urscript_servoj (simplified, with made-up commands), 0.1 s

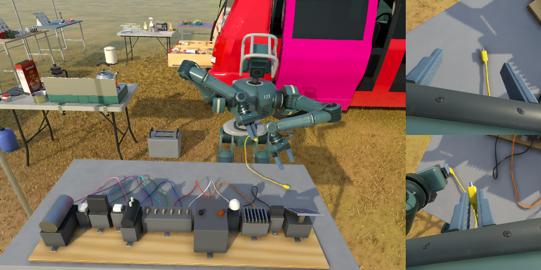R joints 146 34 -123 133 -92 42 67, 396 -44 252, 53 36 -77, 57 -82 0, 12. L joints 103 24 -109 121 -113 102 138, 431 138 115, 47 43 -77, 67 -74 -1, 90. Torso joints 312. Base. Camera 1443 -298 894, -85 0 -52, -2 100 2
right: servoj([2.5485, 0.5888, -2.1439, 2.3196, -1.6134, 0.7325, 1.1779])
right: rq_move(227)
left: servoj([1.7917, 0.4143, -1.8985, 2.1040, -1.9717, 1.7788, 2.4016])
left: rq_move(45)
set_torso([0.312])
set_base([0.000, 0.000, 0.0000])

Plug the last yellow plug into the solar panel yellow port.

right: rq_move(255)
